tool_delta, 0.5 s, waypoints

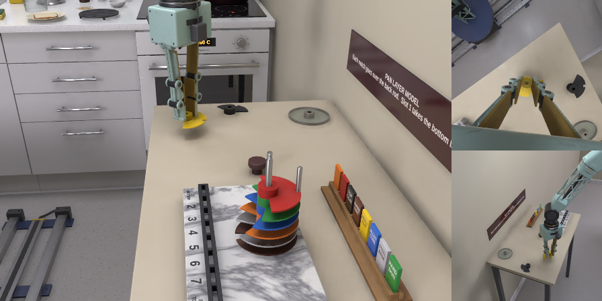R -96 433 1030, 1 100 0, 61 -1 80, 28. Base. Camera 1377, 0 47 88, 100 0 0

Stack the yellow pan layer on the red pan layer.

R361413423501501485489 B500500500
